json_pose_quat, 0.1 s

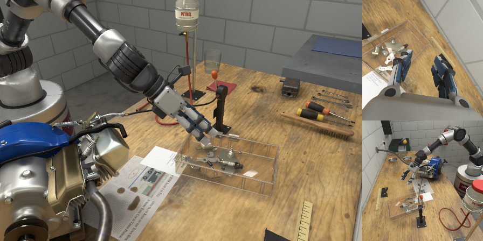R 608 -435 212, 69 -21 -70, -4 -97 25, 60. Camera 438 -1006 637, 16 82 -55, 98 -19 -1
{"arm": {"position": [0.608, -0.435, 0.212], "rotation": [0.123, 0.921, 0.029, 0.368], "gripper": 0.060}}

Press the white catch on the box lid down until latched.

{"done": true}
